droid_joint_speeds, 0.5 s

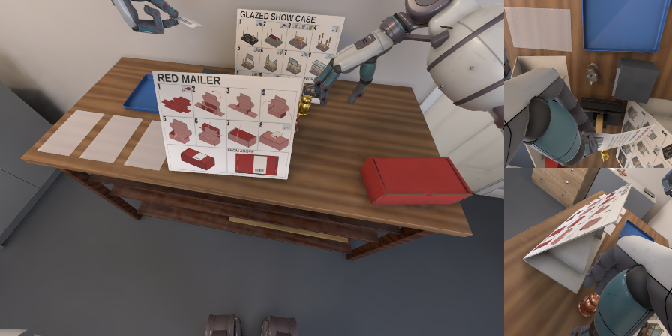R joints 88 49 -45 94 102 -90 -51, 709 -237 970, -5 0 -100, -2 100 0, 62, tips 21 17 153, 30 100 155, 6 99 155. L joints 144 46 -121 73 -36 70 -46, 879 253 1102, 34 -88 -34, 39 -20 90, 0, tips 21 -48 153, 25 -65 154, 9 -55 85. Torso joints 407. Base. Camera 215 2 1345, 54 2 -84, 3 -100 0

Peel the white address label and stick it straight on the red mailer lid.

[0.00, 0.00, 0.00, 0.00, 0.00, 0.00, 0.00, 0.48, 0.000, 0.000, 0.000, 0.000, 0.000, 0.000, 0.000, 0.000, 0.000, 0.05, -0.01, 0.04, -0.03, -0.01, 0.08, 0.05, 1.00, 0.000, 0.000, 0.000, 0.000, 0.000, 0.000, 0.000, 0.000, 0.000, 0.000, 0.000, 0.000, 0.000]
